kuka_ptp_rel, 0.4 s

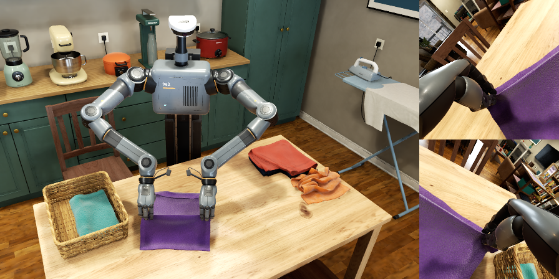R joints 58 50 -86 100 24 -58 88, 615 -102 868, 4 -1 -100, 100 -1 4, 0, tips 16 36 125, 24 52 125, 6 52 125, -13 48 121. L joints 63 55 -94 102 24 -52 94, 613 125 867, 4 0 -100, -100 0 -4, 0, tips 15 -37 124, 24 -52 125, 6 -52 124, -13 -48 121. Torso joints 707. Base. Camera 1690 103 1915, -85 3 -53, 1 100 3

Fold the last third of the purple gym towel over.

R: PTP_REL {A1 0.10, A2 0.02, A3 0.10, A4 0.14, A5 0.15, A6 -0.17, A7 -0.08}
L: PTP_REL {A1 0.00, A2 0.02, A3 0.01, A4 0.07, A5 -0.01, A6 -0.06, A7 0.02}
